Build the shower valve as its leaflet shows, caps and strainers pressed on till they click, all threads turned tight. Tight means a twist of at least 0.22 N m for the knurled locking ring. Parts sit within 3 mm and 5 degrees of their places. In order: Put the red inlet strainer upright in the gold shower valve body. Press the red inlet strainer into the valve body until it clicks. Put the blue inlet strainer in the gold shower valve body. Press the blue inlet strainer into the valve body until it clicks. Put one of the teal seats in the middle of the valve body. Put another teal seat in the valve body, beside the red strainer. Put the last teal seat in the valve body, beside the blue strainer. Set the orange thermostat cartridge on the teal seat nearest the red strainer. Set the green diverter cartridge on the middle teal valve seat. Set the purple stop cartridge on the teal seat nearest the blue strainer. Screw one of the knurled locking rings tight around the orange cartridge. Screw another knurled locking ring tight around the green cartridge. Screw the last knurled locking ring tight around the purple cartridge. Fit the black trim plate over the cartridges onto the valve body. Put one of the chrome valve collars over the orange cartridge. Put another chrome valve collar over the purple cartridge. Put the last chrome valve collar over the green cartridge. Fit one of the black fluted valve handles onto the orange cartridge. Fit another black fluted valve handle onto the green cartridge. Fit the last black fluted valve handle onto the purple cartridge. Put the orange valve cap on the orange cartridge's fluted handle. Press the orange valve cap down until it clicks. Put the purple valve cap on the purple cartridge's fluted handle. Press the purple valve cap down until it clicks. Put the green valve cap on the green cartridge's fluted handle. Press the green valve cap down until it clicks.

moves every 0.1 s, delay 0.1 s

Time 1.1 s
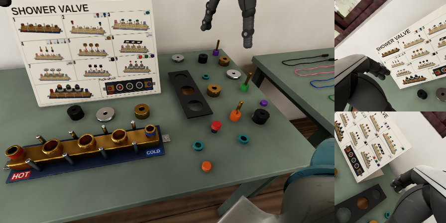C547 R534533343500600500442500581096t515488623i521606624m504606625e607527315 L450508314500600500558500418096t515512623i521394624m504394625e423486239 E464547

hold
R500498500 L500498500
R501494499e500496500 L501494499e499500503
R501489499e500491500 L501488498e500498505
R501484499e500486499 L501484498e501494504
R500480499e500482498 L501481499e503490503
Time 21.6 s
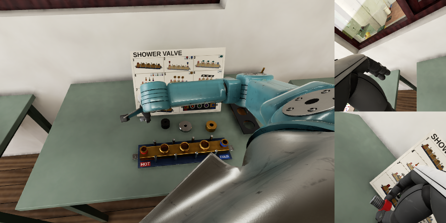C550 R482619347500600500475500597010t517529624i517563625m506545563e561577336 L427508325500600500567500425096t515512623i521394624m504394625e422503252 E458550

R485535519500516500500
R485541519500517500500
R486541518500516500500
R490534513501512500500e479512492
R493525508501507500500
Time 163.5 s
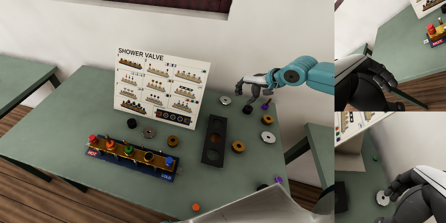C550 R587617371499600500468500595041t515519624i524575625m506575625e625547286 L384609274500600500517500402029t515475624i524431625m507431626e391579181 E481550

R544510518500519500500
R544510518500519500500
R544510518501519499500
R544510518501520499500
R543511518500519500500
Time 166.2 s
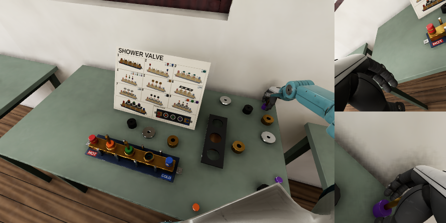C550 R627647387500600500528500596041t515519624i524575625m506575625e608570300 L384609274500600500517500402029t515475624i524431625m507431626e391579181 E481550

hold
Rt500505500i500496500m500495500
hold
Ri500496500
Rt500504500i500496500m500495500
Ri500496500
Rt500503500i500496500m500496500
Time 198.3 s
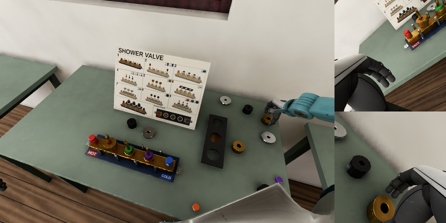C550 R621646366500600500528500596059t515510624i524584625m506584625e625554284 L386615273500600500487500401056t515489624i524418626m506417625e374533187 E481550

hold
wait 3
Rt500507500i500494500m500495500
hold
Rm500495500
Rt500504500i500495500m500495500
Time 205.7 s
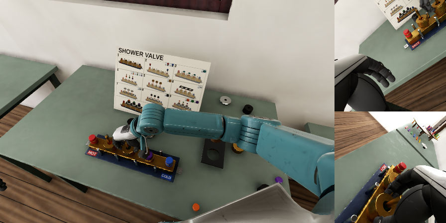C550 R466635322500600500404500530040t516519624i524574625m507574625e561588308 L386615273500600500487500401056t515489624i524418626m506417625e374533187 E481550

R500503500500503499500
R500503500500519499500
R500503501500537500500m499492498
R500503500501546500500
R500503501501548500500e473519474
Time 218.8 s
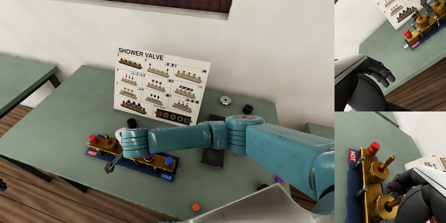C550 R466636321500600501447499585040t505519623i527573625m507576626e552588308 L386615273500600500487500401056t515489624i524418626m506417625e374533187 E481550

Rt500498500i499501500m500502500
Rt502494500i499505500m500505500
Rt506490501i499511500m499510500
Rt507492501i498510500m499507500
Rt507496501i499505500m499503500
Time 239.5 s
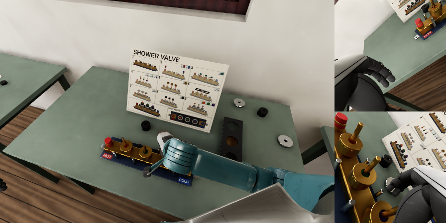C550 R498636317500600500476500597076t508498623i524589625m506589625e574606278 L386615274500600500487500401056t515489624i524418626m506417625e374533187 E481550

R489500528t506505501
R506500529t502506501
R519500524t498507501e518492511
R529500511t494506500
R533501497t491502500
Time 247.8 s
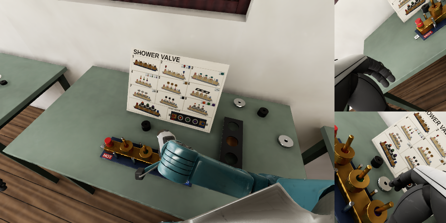C550 R500625311499600501482499598096t515489623i524603625m506605625e572607277 L386615273500600500487500401056t515489624i524418626m506417625e374533187 E481550

R500491501500481500500e517490515
R501490506500482500500
R502489515499482500500
R503488526499482500500
R505488537500482500500
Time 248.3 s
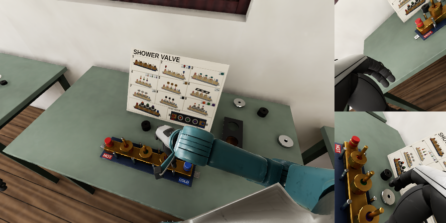C550 R501620316500600500450499586096t515489623i524603625m506605625e581601286 L386615273500600500487500401056t515489624i524418626m506417625e374533187 E481550

R506487544500482500500
R507486546500482500500
R509487544500482501500
R513489542500482501500
R522493536500482500500
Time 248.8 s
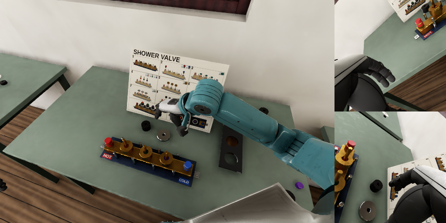C550 R505613339499600500424499565096t515489623i524604625m506605625e589588299 L386615273500600500487500401056t515489624i524418626m506417625e374533187 E481550

R533497529500482500500
R542503518500483500500
R549508506500486500500
R551512496500490500500
R550514489500493500500
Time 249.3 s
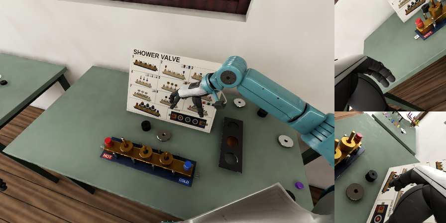C550 R523613349499600500409499541096t515489623i524604625m506605625e602579298 L386615273500600500487500401056t515489624i524418626m506417625e374533187 E481550

R548515485500495499500
R548516483500496499500
R547518482499496500500
R547520482499496500500
R545522484500496499500
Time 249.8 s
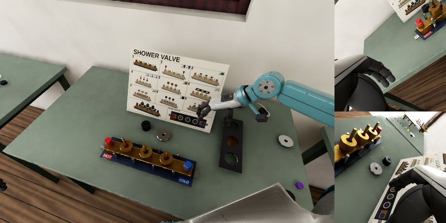C550 R552623341499600500405499532096t515489623i524604625m506605625e624562282 L386615273500600500487500401056t515489624i524418626m506417625e374533187 E481550

R541524485500496499500
R532524488500497500500
R521522492500498500500
R511516495
R504508498
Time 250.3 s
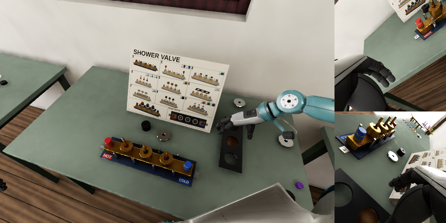C550 R569635335499600501404499527096t515489623i524604625m506605625e628555277 L386615273500600500487500401056t515489624i524418626m506417625e374533187 E481550

hold
hold
hold
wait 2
R500500501
hold
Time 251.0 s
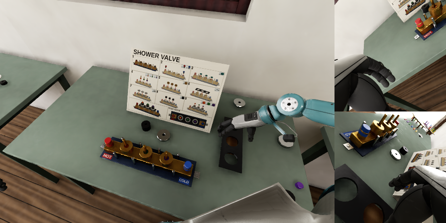C550 R570636335500600501404500526096t515489623i524604625m506605625e628556277 L386615273500600500487500401056t515489624i524418626m506417625e374533187 E481550

hold
hold
R501511501499502500500
R503522501499504500500
R502526501
R501523500500502500500
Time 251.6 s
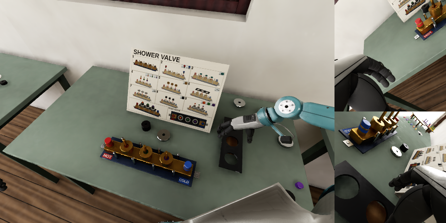C550 R570640335500600500404500529096t515489623i524604625m506605625e626561276 L386615273500600500487500401056t515489624i524418626m506417625e374533187 E481550

R500514500
hold
hold
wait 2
Rt500502500i500498500m500497500
Rt500504501i500496500m500495500
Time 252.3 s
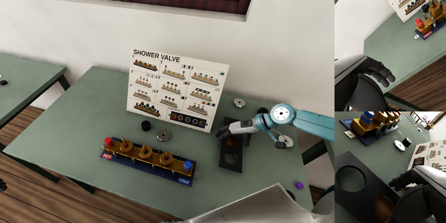C550 R570647335500600500405500531096t515489623i524604625m506605625e625566275 L386615273500600500487500401056t515489624i524418626m506417625e374533187 E481550

Rt500505501i500497500m500495500
Rt500507501m500495500
Rm500495500
Rt500505500m500495500
Rt500499500i501508498m500495500
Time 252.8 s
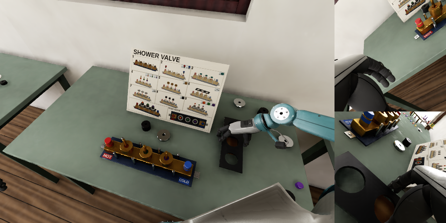C550 R570646335500600500405500531085t515496625i523596627m506598625e625566275 L386615273500600500487500401056t515489624i524418626m506417625e374533187 E481550

Rm500495500
Rm500495500
Ri500503499m501500500
Rt501513501i499495501m500495500
Rt501527501i499488503m500489499
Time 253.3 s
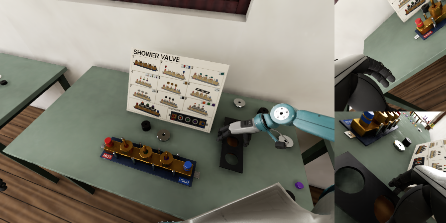C550 R570646335500600500405500531088t515495624i524603625m506593625e625566275 L386615273500600500487500401056t515489624i524418626m506417625e374533187 E481550

R500498500t501536499i499484503m500483498
R500489501t501532499m500481498
R499477501500502499500t501532498m500480497
R494464502500505499500
R488455504500509499500
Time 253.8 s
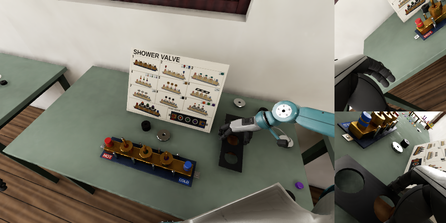C550 R570642335500600500405500532078t515500625i523594627m506593625e626562276 L386615273500600500487500401056t515489624i524418626m506417625e374533187 E481550

R482455506500514498500t500534498m500481498
R478458507500517497500
R477463508499518498500
R477467508499518498500
R478471509499519498500
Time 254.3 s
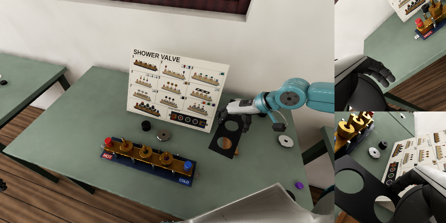C550 R561619338505600499416504554078t515500625i523594628m506592625e628544281 L386615273500600500487500401056t515489624i524418626m506417625e374533187 E481550

R478473509499519498500
R478475509499519498500
R477476509499518497500
R476478507499518497500
R475480506499518498500
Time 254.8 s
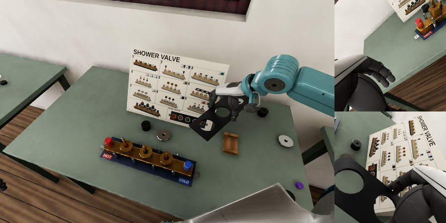C550 R549605343508600495440509579078t515500625i523594628m506592625e620564287 L386615273499600500487500401056t515489624i524418626m506417625e374533187 E481550

R474481504499518499500
R473483502499518499500
R470486499499519499500
R467489497499519499500e457508529
R464492493500518499500e459499528
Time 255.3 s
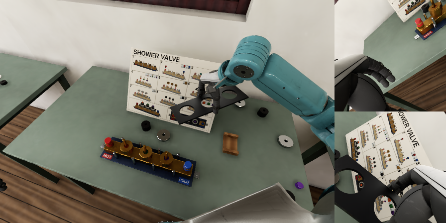C550 R533595344507599490474512596078t515500625i523594628m506592625e595576305 L386615273499600500487500401056t515489624i524418626m506417625e374533187 E481550

R461496489500518500500e460493527
R457502483501517501500e464482528
R455507479502516501500e466469530
R456513476503514501500e463466527
R457517473504512502500e457471522
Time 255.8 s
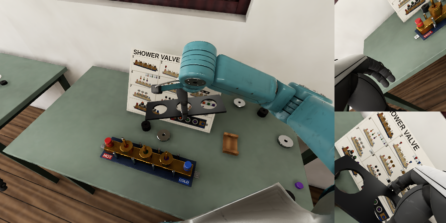C550 R510596336504599491505509599078t515500625i523594628m506592625e575565321 L386616273499600500487500401056t515489624i524418626m506417625e374533187 E481550

R459520473504511502500e452478515
R460522473504511501500e447484509
R461525474503511501500e445492501
R464528475503510501500e448500495
R473532481502507501500e460502493
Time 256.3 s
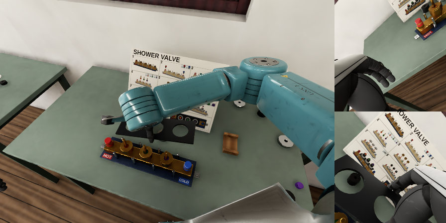C550 R488608323502600498525502597078t515500625i523594628m506592625e547558324 L386616273499600500487500401056t515489624i524418626m506417625e374533187 E481550

R483536488502504501500e472501494
R492537495501502501500e484502495
R498536498e493508495
R500531500
R501524500
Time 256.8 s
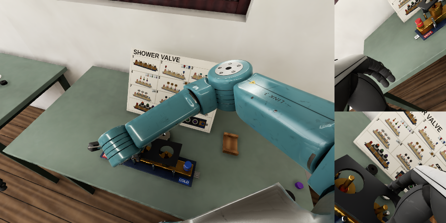C550 R482627318501600500530500595078t515500625i523594628m506592625e538562321 L386615273500600500487500401056t515489624i524418626m506417625e374533187 E481550

R500513500
R500504500t502534499i500493501
hold
hold
R500499500500500501500
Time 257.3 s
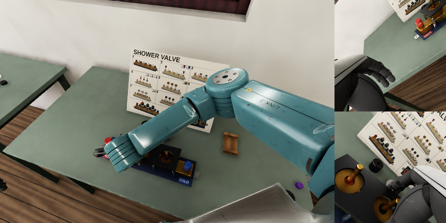C550 R482632318501600500530500595078t515500625i524594628m507592625e538564320 L386616273500600500487500401056t515489624i524418626m506417625e374533187 E481550

R500499500501500502500
R501499500502500503500
R501499500502500503500
R501499500501500503500
R501499500501501503500
